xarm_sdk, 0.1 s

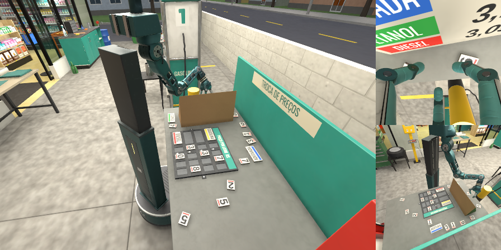R 536 -60 108, 6 -6 -100, -17 98 -7, 58, tips 0 -37 152, 32 19 153, -33 19 153. Base. Camera -539 -822 819, 59 54 -60, 66 -75 -2
arm.set_servo_cartesian([536.0, -60.3, 108.3, -175.8, 2.7, -169.9])
arm.set_gripper_position(335)
arm.move_thumb(0.0, -37.3, 152.2)
arm.move_index(32.3, 18.6, 152.7)
arm.move_middle(-32.5, 18.8, 152.7)
base.move(0.0, 0.0, 0.0)

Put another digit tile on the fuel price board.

arm.set_servo_cartesian([522.5, -36.5, 83.2, -177.3, 1.2, -163.7])
arm.move_thumb(0.0, -37.4, 152.8)
arm.move_index(32.1, 18.1, 152.7)
arm.move_middle(-32.3, 18.6, 152.6)
base.move(0.1, 0.0, 0.0)
